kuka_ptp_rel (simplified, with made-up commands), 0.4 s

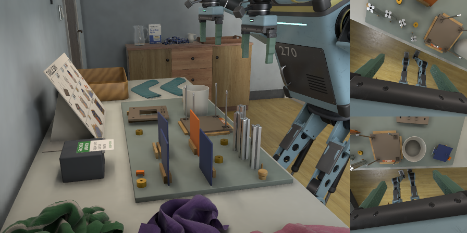R joints 144 38 -96 115 -65 91 -104, 407 -142 316, 0 0 -100, 0 -100 0, 110. L joints 139 40 -95 118 111 -91 77, 407 153 292, 0 0 -100, 0 -100 0, 110. Torso joints 421. Base. Camera 1019 992 449, -36 -88 -32, -92 38 -2

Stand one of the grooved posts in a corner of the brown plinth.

R: PTP_REL {A1 0.14, A2 0.09, A3 0.08, A4 0.31, A5 0.08, A6 -0.01, A7 0.24}
L: PTP_REL {A1 0.13, A2 0.09, A3 0.08, A4 0.32, A5 0.08, A6 0.01, A7 0.24}
SET_base({forward 81.9, left 34.4, turn_left -9.08})
